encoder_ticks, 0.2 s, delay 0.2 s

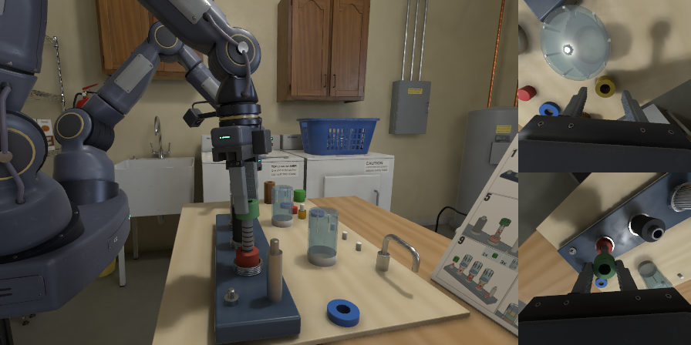R joints -41 22 -45 114 -10 45 40, 411 -234 158, 7 -5 -100, 57 82 0, 37. L joints -18 44 -24 95 -5 43 48, 503 199 64, 0 -1 -100, -70 71 0, 58. Torso joints 571. Base. Camera 315 -646 280, 27 95 -17, 96 -27 0
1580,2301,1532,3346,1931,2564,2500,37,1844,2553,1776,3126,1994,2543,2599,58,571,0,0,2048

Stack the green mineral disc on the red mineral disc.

1636,2316,1562,3312,1983,2609,2443,0,1844,2552,1776,3127,1994,2543,2599,58,571,0,0,2048
